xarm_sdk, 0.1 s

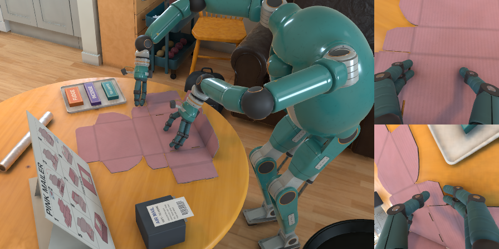R 645 -192 25, 22 49 -84, -35 -77 -54, 25, tips 0 -22 145, 12 21 146, -12 20 147. L 572 46 22, 55 6 -83, 2 -100 -6, 92, tips 0 55 145, 12 -54 146, -12 -54 147. Base. Camera 892 1186 970, -25 -76 -60, -96 29 4
right.set_servo_cartesian([644.7, -191.5, 24.8, -147.4, -0.1, -24.5])
right.set_gripper_position(172)
right.move_thumb(0.0, -22.2, 145.3)
right.move_index(11.5, 20.6, 146.3)
right.move_middle(-11.5, 20.1, 146.6)
left.set_servo_cartesian([572.0, 46.4, 22.0, -175.9, -33.6, -0.9])
left.set_gripper_position(619)
left.move_thumb(0.0, 54.9, 145.3)
left.move_index(11.5, -54.4, 146.3)
left.move_middle(-11.5, -53.6, 146.6)
base.move(0.0, 0.0, 0.0)

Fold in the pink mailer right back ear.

right.set_servo_cartesian([645.7, -186.6, 20.8, -147.4, 0.2, -24.4])
right.set_gripper_position(188)
right.move_thumb(0.0, -22.8, 145.5)
right.move_index(11.5, 23.5, 147.2)
right.move_middle(-11.5, 23.0, 147.5)
left.set_servo_cartesian([570.9, 48.2, 4.3, -175.3, -32.4, -0.9])
left.set_gripper_position(668)
left.move_thumb(0.0, 62.7, 144.6)
left.move_index(11.5, -54.5, 146.4)
left.move_middle(-11.5, -53.6, 147.6)
base.move(-0.1, 0.0, 0.0)
